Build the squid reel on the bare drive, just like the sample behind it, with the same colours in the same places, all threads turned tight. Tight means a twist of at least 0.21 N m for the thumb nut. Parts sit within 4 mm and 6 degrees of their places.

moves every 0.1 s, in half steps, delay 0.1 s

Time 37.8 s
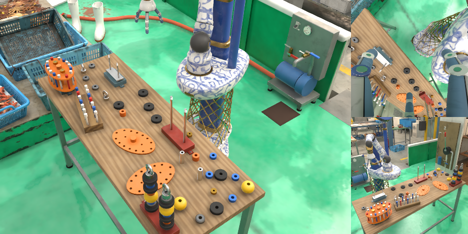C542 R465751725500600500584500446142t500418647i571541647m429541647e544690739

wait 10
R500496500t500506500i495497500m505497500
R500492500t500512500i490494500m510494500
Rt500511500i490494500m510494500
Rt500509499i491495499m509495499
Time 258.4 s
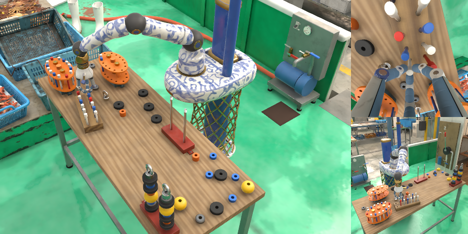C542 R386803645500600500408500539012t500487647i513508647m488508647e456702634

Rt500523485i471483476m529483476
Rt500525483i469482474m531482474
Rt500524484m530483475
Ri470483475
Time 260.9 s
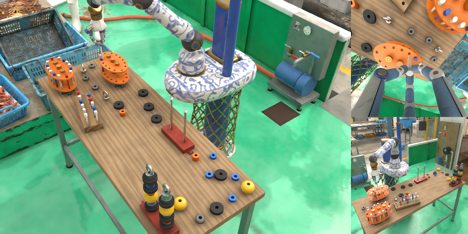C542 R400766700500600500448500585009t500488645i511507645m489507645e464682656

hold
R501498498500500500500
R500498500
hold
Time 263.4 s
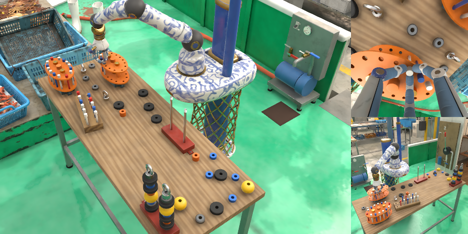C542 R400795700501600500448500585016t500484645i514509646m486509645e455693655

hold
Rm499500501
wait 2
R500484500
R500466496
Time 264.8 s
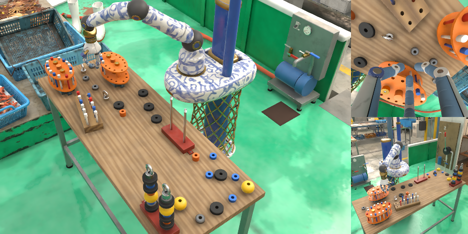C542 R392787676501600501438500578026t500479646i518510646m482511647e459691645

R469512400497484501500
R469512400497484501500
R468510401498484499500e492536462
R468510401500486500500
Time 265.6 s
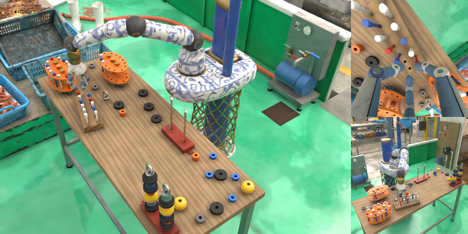C542 R379792636501600501422500563026t500479646i518510646m482511647e456705631

R495518487
R497506497500498500500
hold
R502500501500500500500
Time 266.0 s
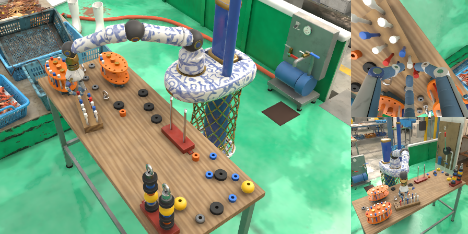C542 R378796631501600500421500561026t500479646i518510646m482511647e455709630

hold
hold
hold
R499514502t500501500i498499499m503498499
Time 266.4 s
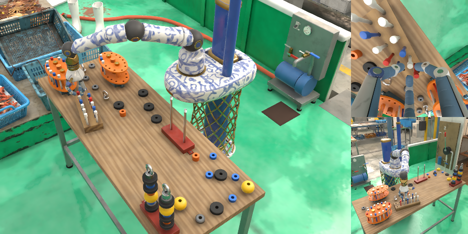C542 R378796631501600500421500561026t500479646i518510646m482511647e455709630

R498530504t500505498i493496497m507496497
R498538504t500501500i498499499m502499499
R499532502i501501501m499501501
R503520499i503502502
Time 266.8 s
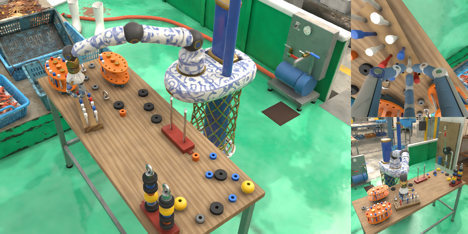C542 R378802632501600500421500561018t500482646i515508645m486508645e454711630

hold
hold
Rt500502500i498499500m502498500
Rt500504500i496498500m505497500
Rt500504500i496497500
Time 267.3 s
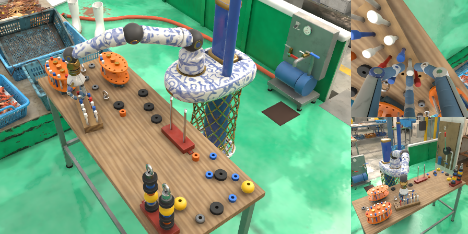C542 R378804632501600500421500561023t500481646i517510647m483510647e453712630

Rt500504500i496497500m505497500
Rt500504501i495497500m505497500
Rt500502501i497499500m503498500
Rt500509495i487493492m513493492
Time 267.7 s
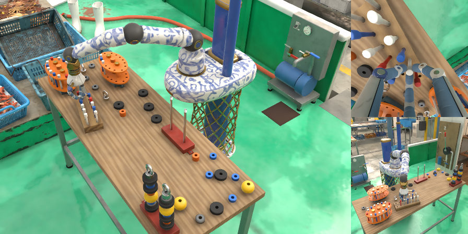C542 R378804632501600500421500561013t500485647i513507647m488507647e453712630

Rt500519488i475486482m525486481
Rt500526482i468482472m532482471
Rt500525484i469482474m531482473
Rt500524484m530483474
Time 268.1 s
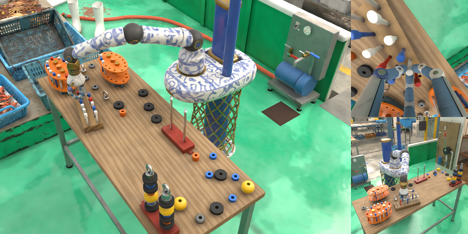C542 R378804632501600500421500561009t500487646i512507646m490506646e453712630

hold
hold
R499482502
R499460502
R502434505
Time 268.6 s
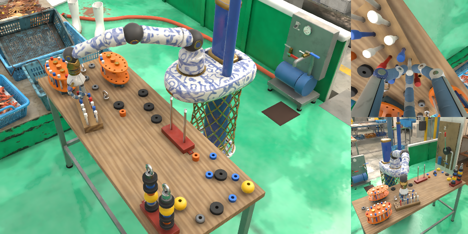C542 R378803632501600500421500561009t500487645i511507646m490506646e453712630

R507418514
R518424545
R531440574500502500500
R537454590
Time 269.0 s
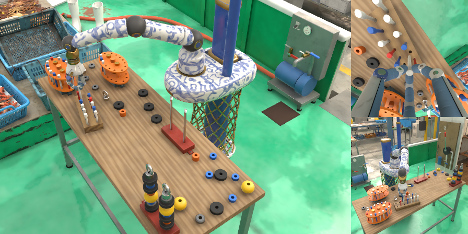C542 R380788636500600500421500561009t500487645i511507646m490506646e457702632

R540458594e526448526
R540460594501502498500
R540460594
R540460594
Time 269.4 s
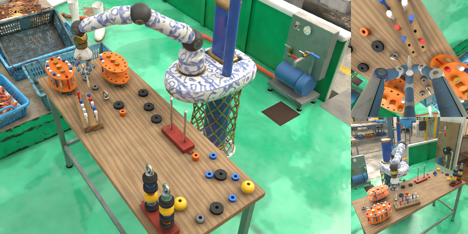C542 R388779655500600499421500562009t500487645i511507646m490506646e463690638

R540460594501502498500
R540458594
R540458594503502499500
R539462591
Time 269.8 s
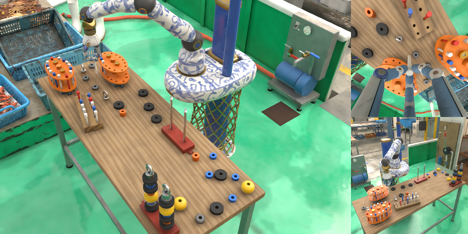C542 R397771674500600499422501563009t500487645i511507646m490506646e468682646

R536468583
R526488561
R517506538500502500500
R508510517
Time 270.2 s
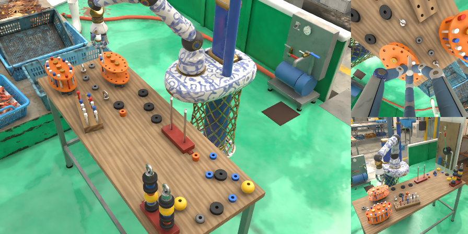C542 R404765691500600500422500563009t500487645i511507646m490506646e471677653

R502504505t500523485i470481474
R500502500501500498500
hold
R500500500i471479474m529484476
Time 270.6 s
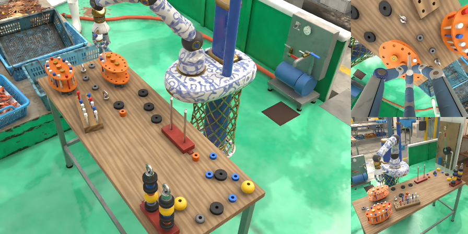C542 R405766693500600500423500564008t500487645i511508646m491505646e471677654

hold
hold
hold
R499514502
R501530503497500501500
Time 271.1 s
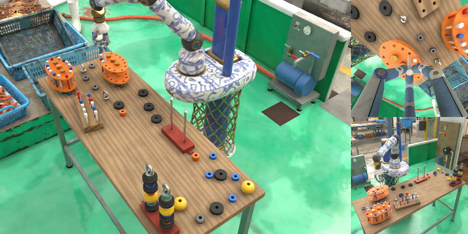C542 R405766693501600500423501564008t500487645i511507646m491505646e470677654

R501538503
R499540502i471478473m529485476e485516496
R499546502
R500556500
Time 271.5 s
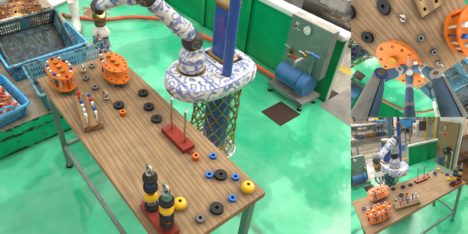C542 R405773693500600499423501564008t500487645i511507646m491505645e468679654

R504566502
R502568501
R502558501
R502544501
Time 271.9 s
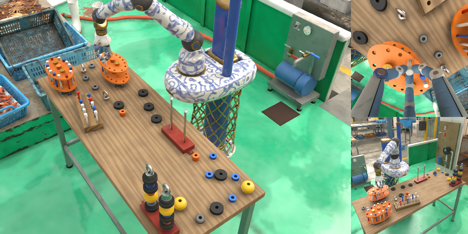C542 R405786693501600499423501564008t500487645i511507646m491505645e463684654

R502532501
R502524501t500519489i477483482m523488484
R502514501t500507497i492493495m508496496
Rt500499500i501500500m499500500
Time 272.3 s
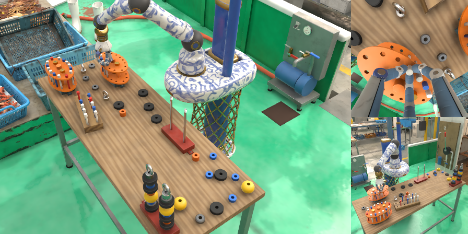C542 R405794693500600499423501564008t500487645i511507646m491505645e460687655

Rt500499500i501500500m499500500
Rt500498500i501501500m499501500
R500500500t500498499i501501499m498501499
Rt500495499i504502499m494503499
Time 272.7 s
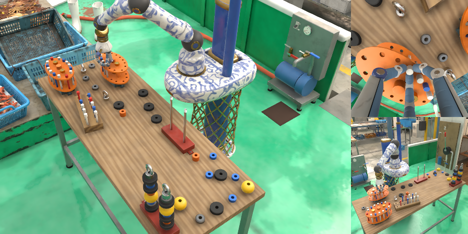C542 R405795693500600499423501564013t500484646i514508647m489506646e460687655

Rt500494500i505503499m493504500
Rt500496501i504502500
Ri502501501
hold
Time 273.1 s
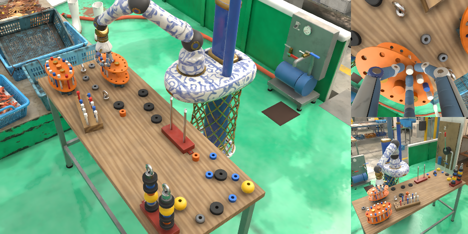C542 R405795693500600499423501564025t500479646i518511646m483510646e460687655

hold
hold
R500484500
R499466497m499500501
R495450481
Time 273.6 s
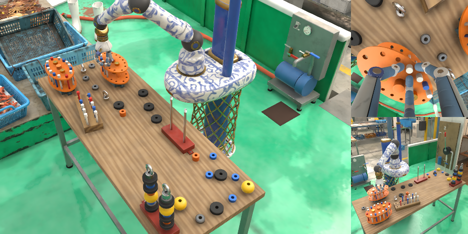C542 R405793693500600499423501564026t500479646i519511647m482510646e460687655

R490448458500498500500
R482472431503496499500
R475502411503496499500
R473518401501494498500
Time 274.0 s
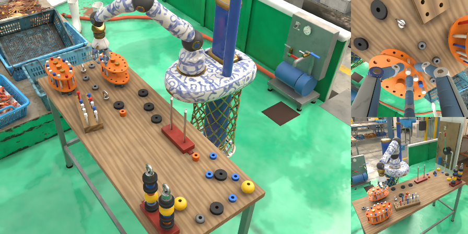C542 R402785683500600500422500562027t500479646i519511647m481511647e465683651

R473518401500494500500e497522451
R473514401e497522451
R474514399499496502500e498524454
R474514399499494502500
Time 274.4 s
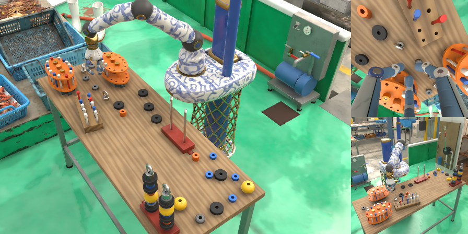C542 R397789663501600500420500560027t500479646i519511647m481511647e464688640

R475516402498494499500
R475516406498496499500
R477518416500496500500
R484522441499496502500
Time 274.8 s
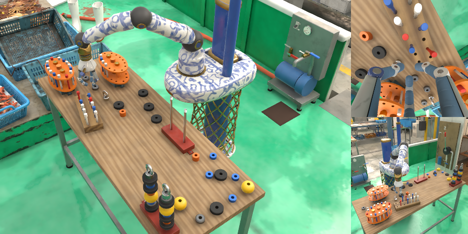C542 R391792643501600500418501557027t500479646i519511647m481511647e463694632

R493526466
R496518489
R499508497
hold
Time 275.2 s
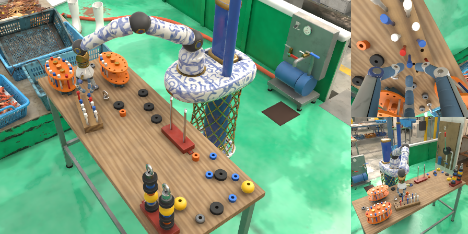C542 R389796636501600500417500556027t500479646i519511647m481511647e462698629

hold
hold
hold
R500514500t500501500i499499500m502499500
R500528500t500503499i496497498m505497498
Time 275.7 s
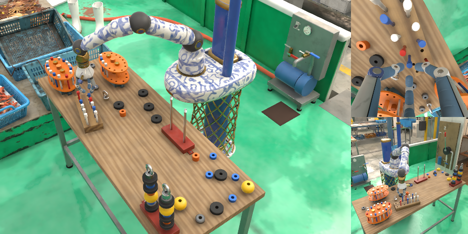C542 R389796636500600500417500556027t500479646i519511647m481510647e462698629

R500536500t500501500i499499500m501500500
R502534501
R502522501
R500506500
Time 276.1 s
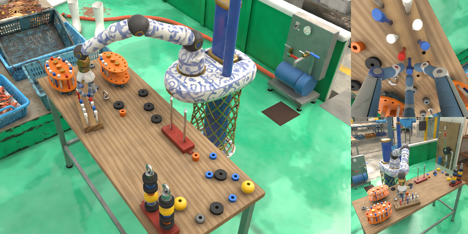C542 R389803636500600500417500556024t500480646i517510646m483510647e460701628

hold
Rt500502500i498499500m503498500
Rt500504500i496497500m505497500
Rt500504500i496497500
Rt500504501i495497500m505497500
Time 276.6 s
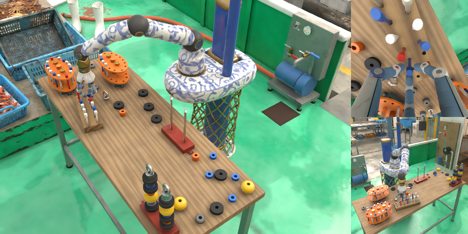C542 R389804636500600500417500556020t500482646i516509647m484509647e460702628

Rt500504501i495498500m505497500
Rt500505500i495498500m505497500
Rt500505497i493496496m507496496
Rt500515491i480489486m520489486
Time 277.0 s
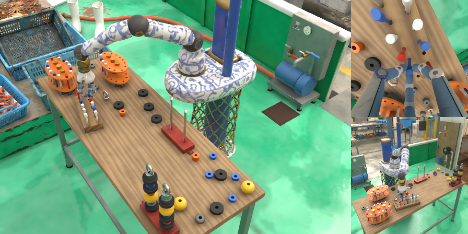C542 R389803636500600500417500556012t500485648i512507648m488507648e460702628

Rt500524484i470483475m530483474
Rt500526483i468482473m532482472
hold
hold
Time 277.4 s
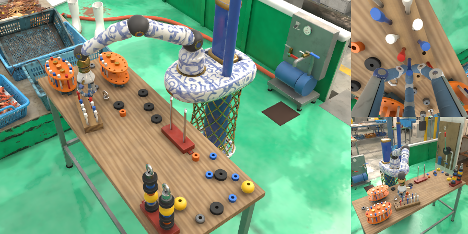C542 R389804636500600500417500556009t500487646i511506646m490506646e460702628

R500482500
R500460500
R502434505
R506418516
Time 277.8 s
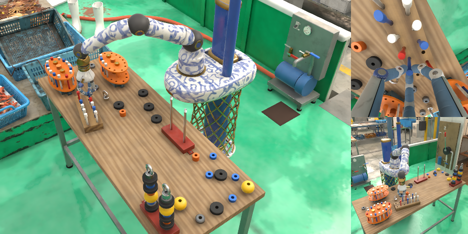C542 R389800636500600500417500556009t500487646i511506646m490506646e461700629

R520422545
R531438574
R537452590e525452533
R537454592
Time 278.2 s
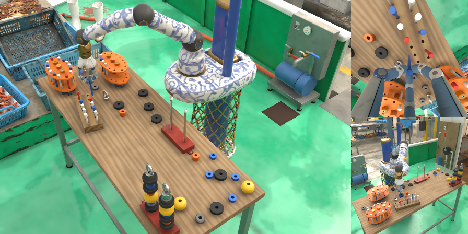C542 R393785645500600500417500556009t500487646i511506646m490506646e466689634

R537452590
R539450593501502498500
R539450593
R537452590
